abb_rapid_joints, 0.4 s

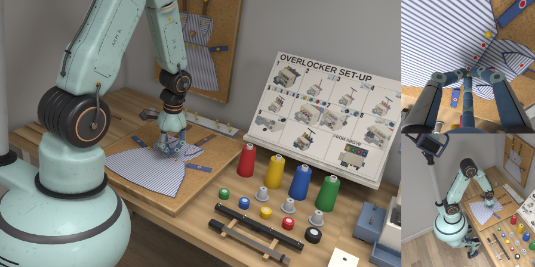R joints 7 18 136 12 18 -16, 315 -33 35, 1 4 -100, 100 -3 1, 6, tips 0 -10 146, 10 6 146, -9 5 146. Torso joints 262. Base. Camera -525 -574 668, 78 40 -49, 50 -86 9
MoveAbsJ [7.4,17.8,135.6,11.6,18.0,-16.4], vmax, fine, tool0;
g_MoveTo 5.5;
Set_thumb [0.0,-10.4,146.3];
Set_index [10.5,5.8,145.9];
Set_middle [-8.6,4.8,146.1];
Set_torso [261.9];
Set_base [0.0,0.0,0.0];

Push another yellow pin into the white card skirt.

MoveAbsJ [7.4,18.1,135.7,11.8,17.6,-16.6], vmax, fine, tool0;
g_MoveTo 0.0;
Set_thumb [0.0,-2.1,142.1];
Set_index [-0.4,-1.9,139.1];
Set_middle [1.2,-0.8,140.3];
Set_base [0.1,0.0,0.0];
